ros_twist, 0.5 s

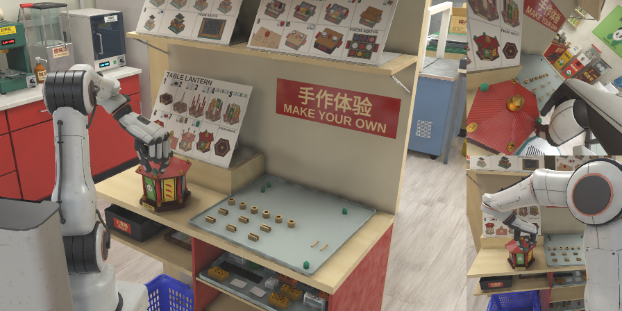R 548 3 164, -4 -4 -100, -1 -100 4, 9, tips 22 44 177, 22 89 178, 9 61 102, -14 57 89, -31 56 82. Base. Camera -814 -572 831, 90 21 -39, 22 -97 0

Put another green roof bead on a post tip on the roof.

twist: {linear: {x: 0.002, y: -0.005, z: 0.040}, angular: {x: 0.00, y: 0.00, z: 0.00}}
gripper: {position: 0.007}
thumb: {thumb_x: -0.001, thumb_y: 0.004, thumb_z: 0.000}
index: {index_x: 0.000, index_y: -0.003, index_z: 0.000}
middle: {middle_x: 0.000, middle_y: 0.000, middle_z: 0.000}
ring: {ring_x: 0.000, ring_y: 0.000, ring_z: 0.006}
little: {little_x: 0.000, little_y: 0.000, little_z: 0.000}
cmd_vel: {linear: {x: 0.000, y: 0.000}, angular: {z: 0.000}}
